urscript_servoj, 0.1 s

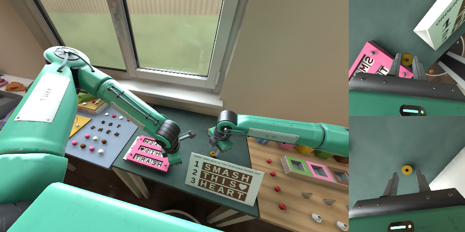R joints 85 36 -98 116 -99 82 -46, 486 -112 49, 0 0 -100, -80 -59 0, 39. L joints 107 28 -122 134 77 -56 41, 384 66 67, 7 -15 -99, -91 -41 -1, 26. Torso joints 589. Base. Camera 136 18 585, 71 16 -69, 22 -97 0
servoj([1.4811, 0.6278, -1.7172, 2.0179, -1.7252, 1.4264, -0.8005]) # right
rq_move(164) # right
servoj([1.8655, 0.4833, -2.1210, 2.3330, 1.3498, -0.9752, 0.7186]) # left
rq_move(194) # left
set_torso([0.589])
set_base([0.000, 0.000, 0.0000])

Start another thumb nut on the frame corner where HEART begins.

servoj([1.4804, 0.6271, -1.7177, 2.0171, -1.7261, 1.4260, -0.8005]) # right
servoj([1.9106, 0.5662, -2.1055, 2.3388, 1.3705, -1.0435, 1.0894]) # left
rq_move(216) # left
set_base([0.000, 0.000, -0.0002])
